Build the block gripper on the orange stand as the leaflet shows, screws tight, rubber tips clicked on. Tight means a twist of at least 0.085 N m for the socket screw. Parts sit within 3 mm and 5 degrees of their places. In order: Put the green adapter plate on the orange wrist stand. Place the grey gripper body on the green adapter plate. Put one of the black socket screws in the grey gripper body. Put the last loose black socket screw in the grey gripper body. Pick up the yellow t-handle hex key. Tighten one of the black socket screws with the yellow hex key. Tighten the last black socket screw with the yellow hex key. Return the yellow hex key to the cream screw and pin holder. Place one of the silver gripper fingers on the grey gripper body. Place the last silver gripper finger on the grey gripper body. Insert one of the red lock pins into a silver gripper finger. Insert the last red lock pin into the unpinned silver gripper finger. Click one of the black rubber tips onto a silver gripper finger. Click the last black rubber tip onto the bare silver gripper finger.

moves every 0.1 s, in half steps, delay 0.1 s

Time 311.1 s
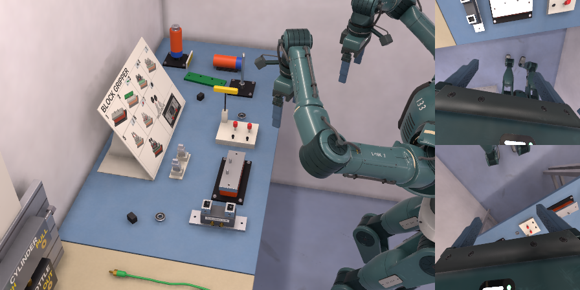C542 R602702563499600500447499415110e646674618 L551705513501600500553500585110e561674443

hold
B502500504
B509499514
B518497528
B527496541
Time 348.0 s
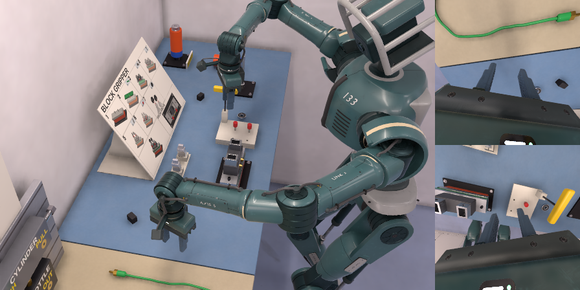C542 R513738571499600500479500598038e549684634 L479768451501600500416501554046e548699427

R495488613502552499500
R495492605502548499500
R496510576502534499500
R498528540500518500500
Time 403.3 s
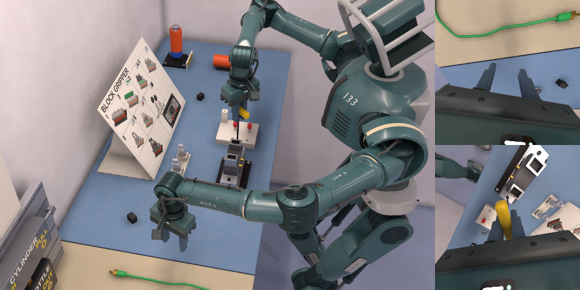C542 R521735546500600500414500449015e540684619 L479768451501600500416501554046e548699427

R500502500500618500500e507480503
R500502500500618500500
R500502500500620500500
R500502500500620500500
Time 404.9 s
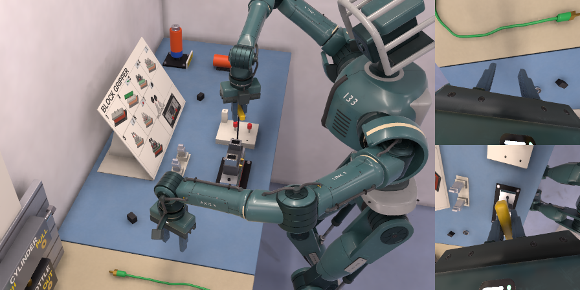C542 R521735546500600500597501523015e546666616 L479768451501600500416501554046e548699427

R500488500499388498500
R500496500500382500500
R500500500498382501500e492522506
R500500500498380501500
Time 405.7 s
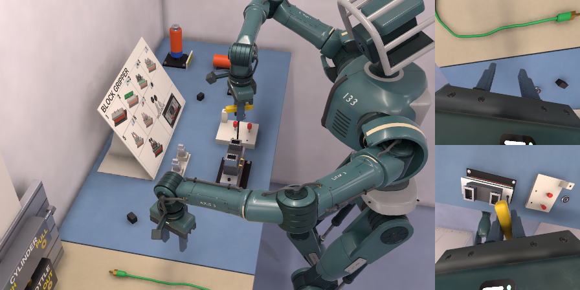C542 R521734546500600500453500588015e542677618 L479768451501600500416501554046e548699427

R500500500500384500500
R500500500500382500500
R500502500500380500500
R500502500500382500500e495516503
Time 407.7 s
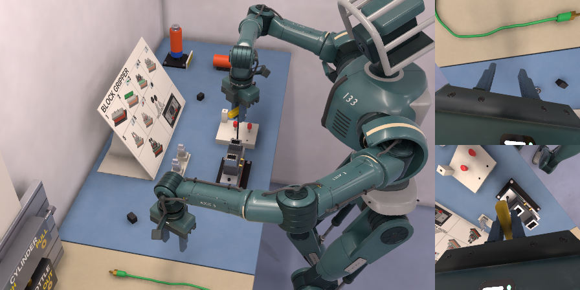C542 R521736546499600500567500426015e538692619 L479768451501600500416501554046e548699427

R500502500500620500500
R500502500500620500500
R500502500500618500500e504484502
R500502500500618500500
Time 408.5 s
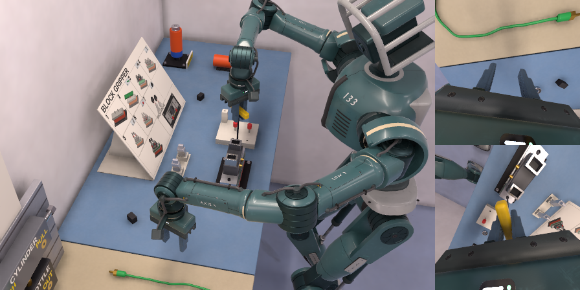C542 R521736546500600500414500450015e539686619 L479768451501600500416501554046e548699427

R500502500500620500500
R500502500500618500500e506482501
R500502500500620500500
R502502499500620500500
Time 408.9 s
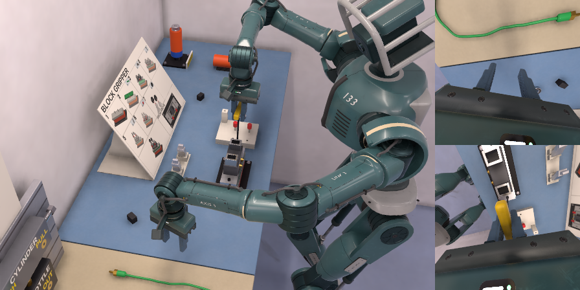C542 R521736546500600500412500547015e540681619 L479768451501600500416501554046e548699427

R501502497500618500500
R499502498500618500500e506480498
R499502498500618500500
R500502500500618500500
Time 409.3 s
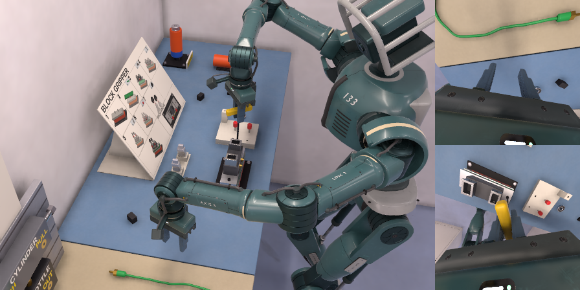C542 R521736546500600500470500595015e541678618 L479768451501600500416501554046e548699427

R500502500500618500500e509476496
R500502500500620500500
R501502497500618500500
R499502498500620500500
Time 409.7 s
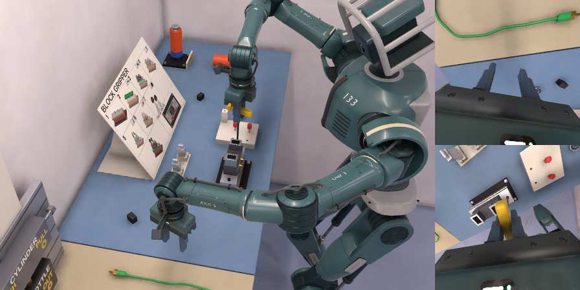C542 R521736546500600499556500583015e543673618 L479768451501600500416501554046e548700427

R500502500500620500500e510472493
R500500500500604500500
R500492500500520500500
R500486500500430500500
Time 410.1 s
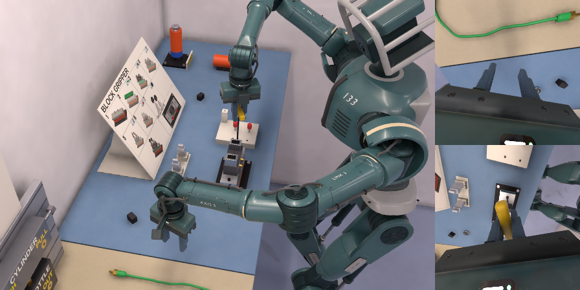C542 R521736546500600499598501522015e545668616 L479768451501600500416501554046e548699427

R500488500500388500500
R500496500500382500500
R500500500500382500500e492522506
R500500500500380500500
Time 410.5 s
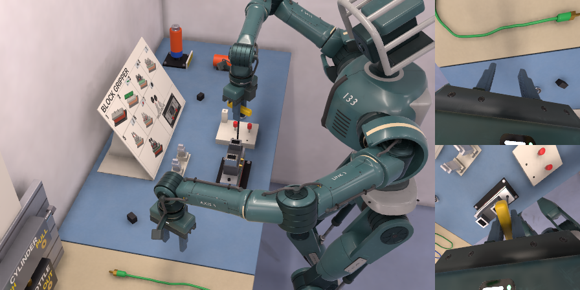C542 R521734546500600500541500591015e543673618 L479768451501600500416501554046e548699427

R500500500500382500500
R500500500500382500500
R500500500498382501500e495518503
R500500500499382498500
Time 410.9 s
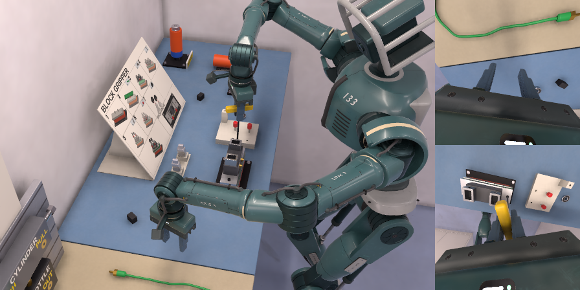C542 R521734546500600500466500594015e542677618 L479768451501600500416501554046e548699427

R500500500500380500500
R500500500500380500500
R500500500500380500500e496514501
R500500500500382500500
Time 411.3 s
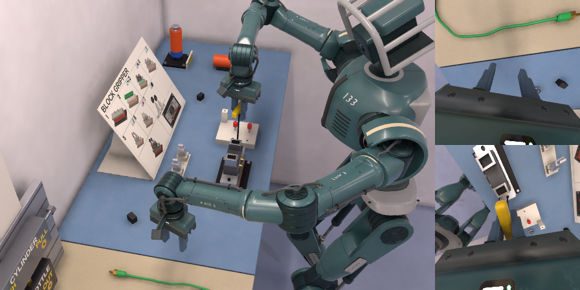C542 R521734546500600500405500531015e540682619 L479768451501600500416501554046e548699427

R500500500500382500500
R500502500500382500500
R498500501500382500500
R500500500500380500500e497512499
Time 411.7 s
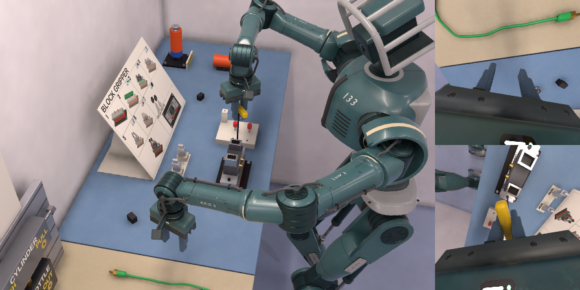C542 R521734546500600500416500447015e539685619 L479768451501600500416501554046e548699427

R500500500500380500500
R500500500500382500500
R500500500500382500500
R499502498500382500500e497512499
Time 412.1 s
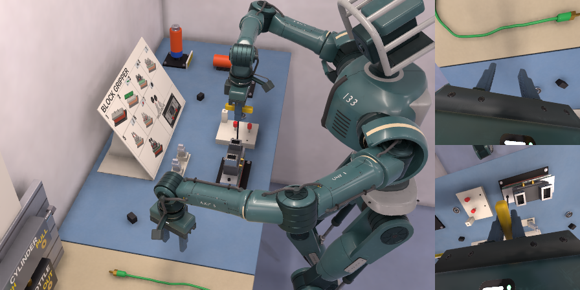C542 R521734546499600499501499400015e538690619 L479768451501600500416501554046e548700427

R500508500500382500500
R500512500500390500500
R500510500500430500500
R499506498500476500500
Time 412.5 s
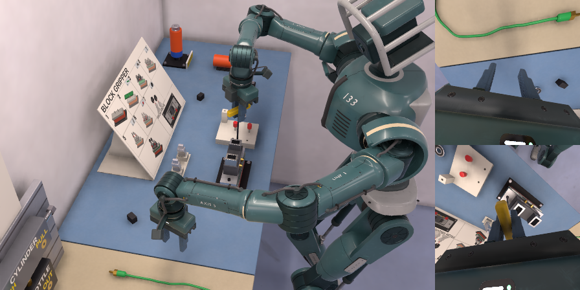C542 R521735546499600499566500425015e538692619 L479768451501600500416501554046e548700427

hold
R500502500
R500502500500508500500
R500502500500550500500
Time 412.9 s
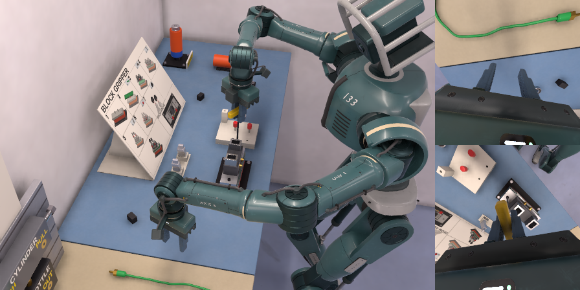C542 R521736546500600500569500427015e538693619 L479768451501600500416501554046e548700427

R500502500500594500500e503484501
R500502500500616500500
R500504500500620500500
R500504500500620500500
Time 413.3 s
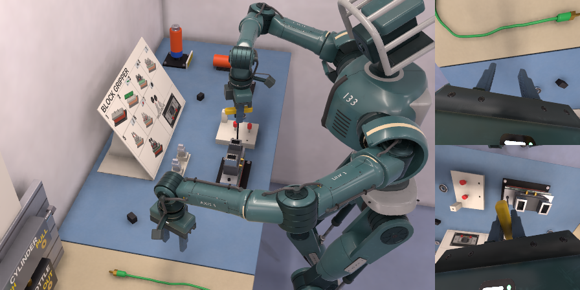C542 R521736546500600500507500400015e538690619 L479768451501600500416501554046e548699427

R500504500500620500500
R500504500500618500500e504484502
R500504500500618500500
R500504500500620500500
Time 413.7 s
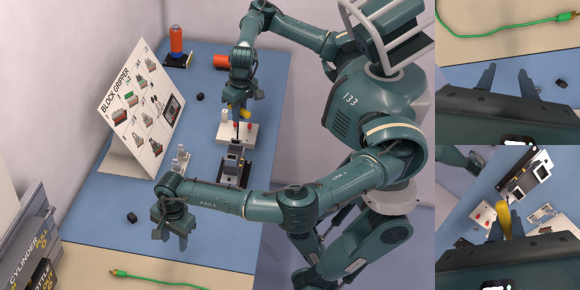C542 R521736546500600500426500433015e539688619 L479768451501600500416501554046e548699427

R500504500500620500500
R500504500500620500500
R502504499500620500500e506480501
R502504499500618500500
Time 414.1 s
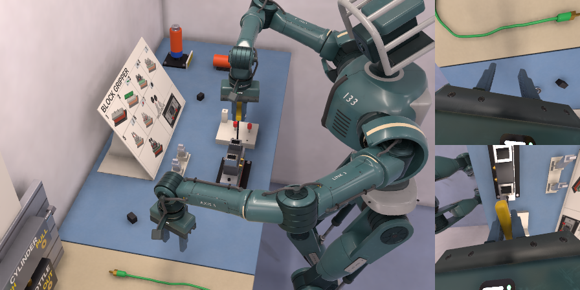C542 R521736546500600500404500527015e540684619 L479768451501600500416501554046e548699427

R502504499500618500500
R500502500500620500500
R500502500500620500500e507480500
R500502500500620500500
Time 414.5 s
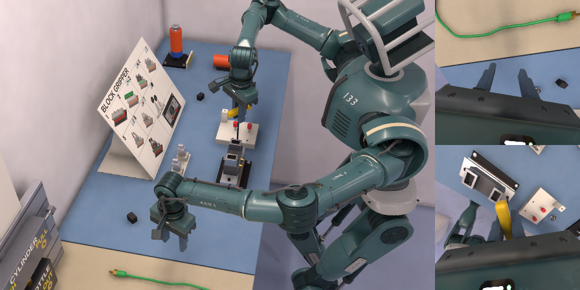C542 R521736546500600500451500587015e540681619 L479768451501600500416501554046e548699427

R499502498500618500500
R499502498500618500500
R499502498500618500500e508476497
R500502500500618500500
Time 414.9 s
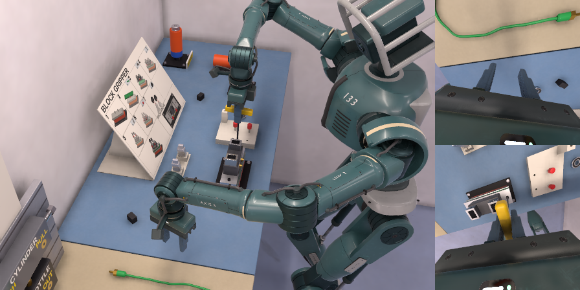C542 R521736546500600500537500593015e542677618 L479768451501600500416501554046e548699427

R502502499500618500500
R500502500500620500500
R500500500500602500500
R500494500500522500500
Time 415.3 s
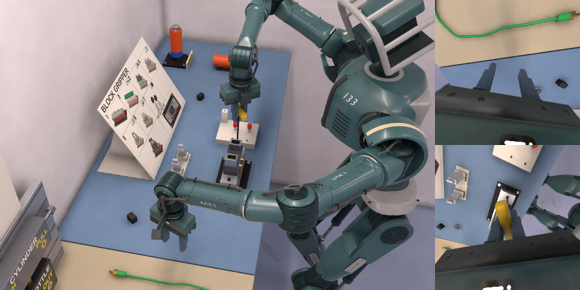C542 R521736546500600499595501530015e544672617 L479768451501600500416501554046e548699427

R500486500500430500500e498504501
R500486500500390500500e495512503
R500494500500382500500e493520505
R500500500500382500500
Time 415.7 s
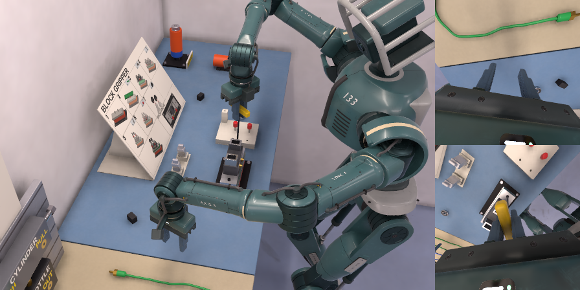C542 R521734546500600499570500571015e543672618 L479768451501600500416501554046e548699427

R500500500500382500500
R500500500500380500500
R500502500500382500500
R500500500500380500500e494516502
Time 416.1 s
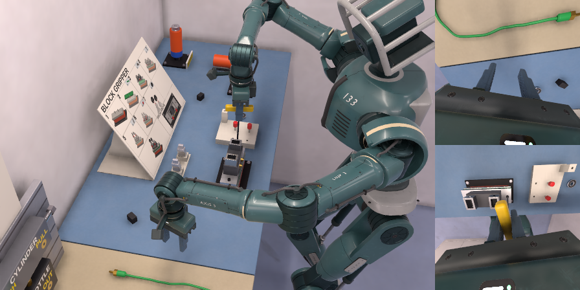C542 R521734546500600500478500598015e541679618 L479768451501600500416501554046e548699427

R500500500498380501500
R500500500499382498500
R500500500500382500500
R500500500500382500500
